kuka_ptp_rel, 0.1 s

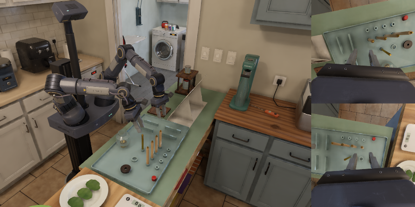R joints 19 37 46 78 -50 65 16, 603 -182 1137, 35 10 -93, 26 -97 0, 36. L joints -31 48 -19 66 -6 62 4, 606 49 1087, 19 -5 -98, -25 -97 0, 36. Torso joints 587. Base. Camera 1095 -923 1817, -41 75 -51, 87 49 2

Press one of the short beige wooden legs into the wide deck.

L: PTP_REL {A1 0.03, A2 2.85, A3 0.33, A4 -2.49, A5 0.25, A6 -0.17, A7 0.82}
